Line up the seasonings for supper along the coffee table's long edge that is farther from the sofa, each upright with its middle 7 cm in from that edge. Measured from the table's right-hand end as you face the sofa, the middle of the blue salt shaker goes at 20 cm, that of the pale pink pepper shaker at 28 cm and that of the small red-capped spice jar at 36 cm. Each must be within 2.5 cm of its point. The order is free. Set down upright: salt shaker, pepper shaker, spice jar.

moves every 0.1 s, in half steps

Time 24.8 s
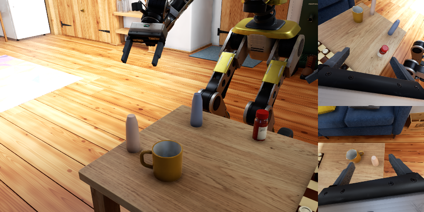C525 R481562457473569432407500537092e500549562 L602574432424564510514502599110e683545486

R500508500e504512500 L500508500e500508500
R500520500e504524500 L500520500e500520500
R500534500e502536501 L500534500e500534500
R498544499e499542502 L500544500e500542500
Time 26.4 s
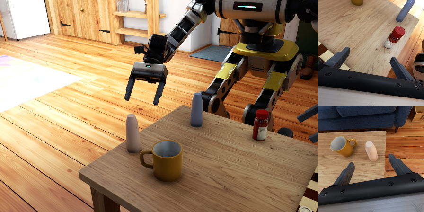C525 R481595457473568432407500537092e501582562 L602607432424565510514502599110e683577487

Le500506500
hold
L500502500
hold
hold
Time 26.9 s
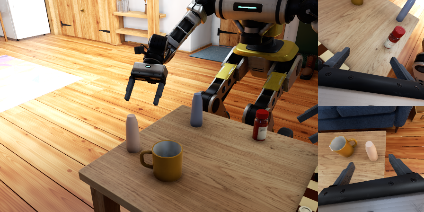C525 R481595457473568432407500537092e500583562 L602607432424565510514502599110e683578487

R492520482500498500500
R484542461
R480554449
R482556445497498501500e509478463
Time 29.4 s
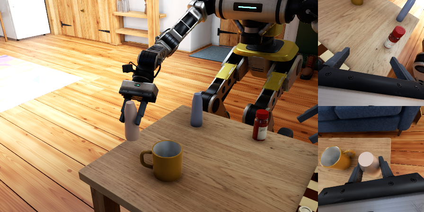C525 R473603439474568431406500535041e503571547 L602607432424564510514502599110e683578487

hold
hold
R545496506500494500500
R589492511500486500500
R609492513500480500500
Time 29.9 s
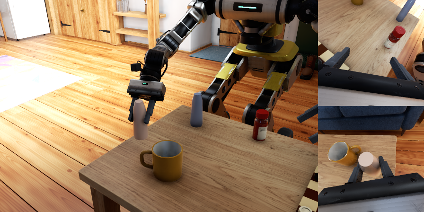C525 R483602439477568430405500531041e503574549 L602607432424564510514502599110e683578487

R611492515500476500500
R614490517501474498500
R616492517503474499500
R616492517502472501500
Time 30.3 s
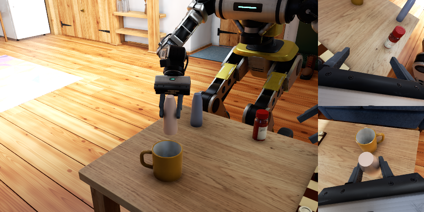C525 R507600443491568427401500513041e505580552 L602607432424564510514502599110e683578487

R618492518500472500500e519520501
R615490519500472500500e522520500
R616492524500472500500
R612490527501472498500
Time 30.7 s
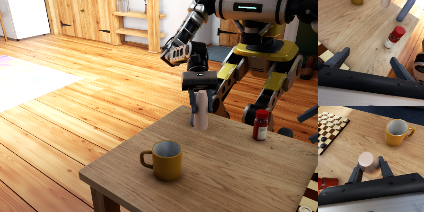C525 R533599447506568427400499492041e509584553 L602607432424564510514502599110e683578487

R611492530501474498500
R607492540500476500500
R601498550500478500500
R579522556500482500500
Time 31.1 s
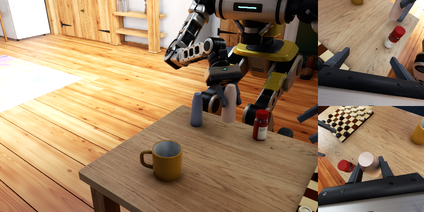C525 R556597455519568429404500474041e513587553 L602607432424564510514502599110e683578487

R557546556500488500500
R533560542501494498500
R517562522
R506552507
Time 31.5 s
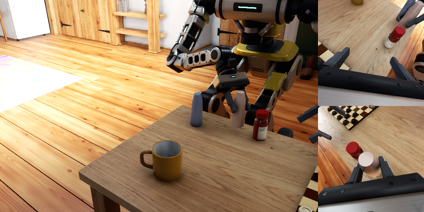C525 R565609464524568431405501468041e515593561 L602607432424564510514502599110e683578487

R501534503
R499518502
R500508500500500500540
R501502498500500500540
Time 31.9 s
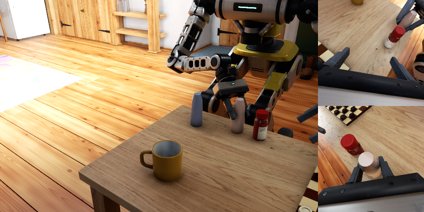C525 R565614464524568431405501468049e516595562 L602607432424565510514502599110e683578487

R500500500500500500540
R500500500500500500512
hold
hold
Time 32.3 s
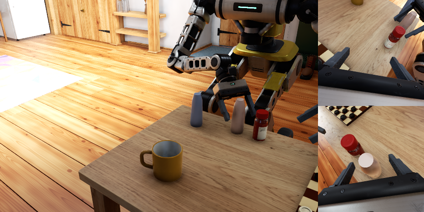C525 R565614464524568431405501468092e516595562 L602607432424565510514502599110e683578487

hold
hold
R490476524
R480452548
R472440562502506501500
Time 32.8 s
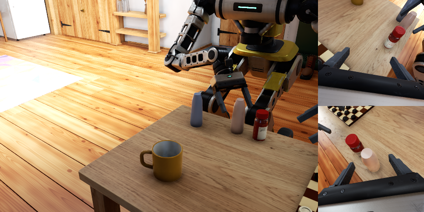C525 R563607471523568431405501469092e513594565 L602607432424564510514502599110e683578487

R467438564504512502500
R459436563504518502500
R453436561506524502500
R440442556506526500500
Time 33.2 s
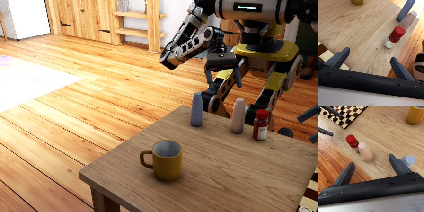C525 R554593485512570430401500483092e507593570 L602607432424564510514502599110e683578487

R427452550506528500500
R419474551506528502500
R416498547506526502500
R425520534506522500500
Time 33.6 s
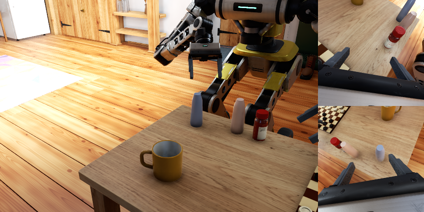C525 R536589495498573432400500502092e501590578 L602607432424564510514502599110e683578487

R443532518504516500500
R467524506502508501500
hold
hold
hold
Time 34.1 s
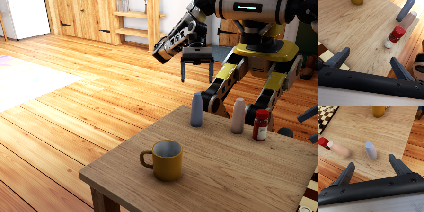C525 R530593497495574433400500508092e499590585 L602607432424564510514502599110e683578487

R498526478500502500500
R497550455
R499562445
R499560445
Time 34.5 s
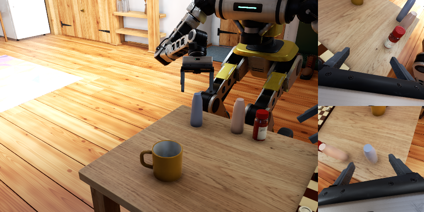C525 R530602489494574433400500509092e502592583 L602607432424565510514502599110e683578487

R497556449500500500500
R497548455500500500474
R497538466
R497528475
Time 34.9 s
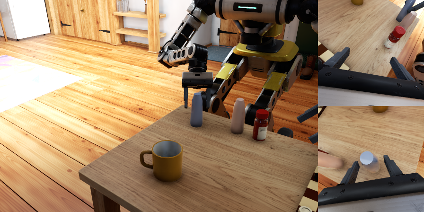C525 R529613479494574433400500509066e505594579 L602607432424565510514502599110e683578487

R499514487
R500504496
hold
R500500500
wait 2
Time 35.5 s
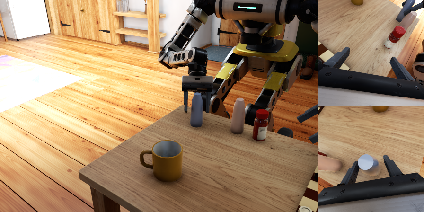C525 R529615478494574433400500509066e506594578 L602607432424565510514502599110e683578487

R500500500500500500460
R500500500500500500460
R500500500500500500460
R500500500500500500490
R500490500500500500490
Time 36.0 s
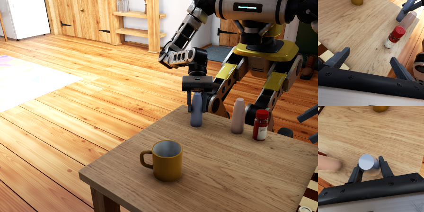C525 R529615478494574433400500509041e506594578 L602607432424565510514502599110e683578487

R500474500500500500490
R500456500
R500444500
R500452500
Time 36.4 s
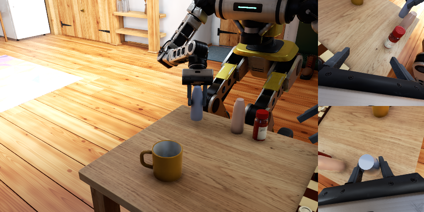C525 R529607478494574433400500509041e504592575 L602607432424565510514502599110e683578487

R502476501
hold
hold
hold
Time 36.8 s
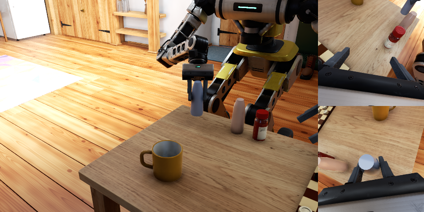C525 R529604478494574433400500509041e504592574 L602607432424565510514502599110e683578487

R525502497500488500500
R551504497500476500500
R559508498500468500500
R556512499500466500500
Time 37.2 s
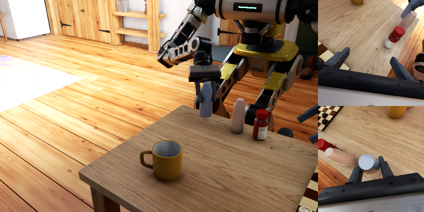C525 R539605477506574433400500490041e504592573 L602607432424565510514502599110e683578487

R550518499500468500500
R541522500500472500500
R532528500500478500500
R522532500500484500500
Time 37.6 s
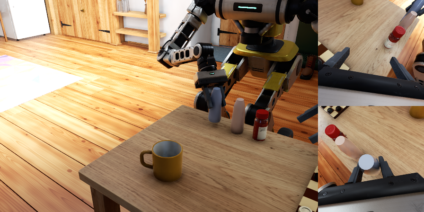C525 R548611477519574436404499471041e505592573 L602607432424565510514502599110e683578487

R514532502501490498500
R506526502
R502514501
hold
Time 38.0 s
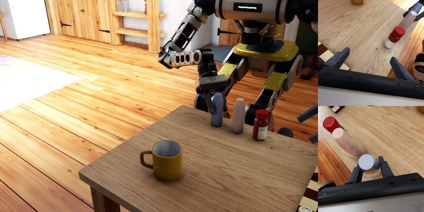C525 R549615477521574436405500468041e505593574 L602607432424565510514502599110e683578487

hold
R500502500500500500540
R500502500500500500540
R500502500500500500540
R500500500500500500512
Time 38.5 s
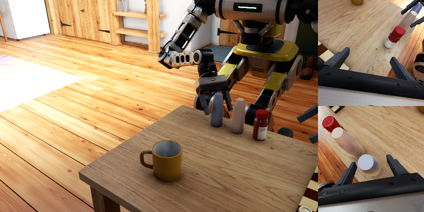C525 R549615477521574436405500468081e505593574 L602607432424565510514502599110e683578487

hold
hold
R497486507
R492464520
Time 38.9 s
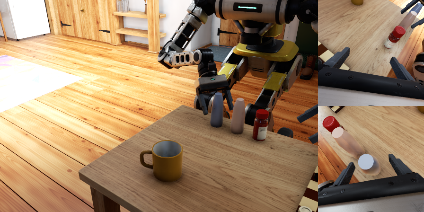C525 R549614478521574437405500468092e505593574 L602607432424565510514502599110e683578487

R488442530
R487432536
R488432539
R487434538
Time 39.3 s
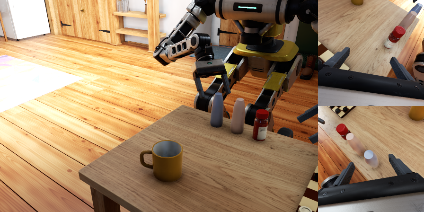C525 R546600485521574436405500468092e500589576 L602607432424564510514502599110e683578487

R488440534
R491452527
R495468517
R497486507
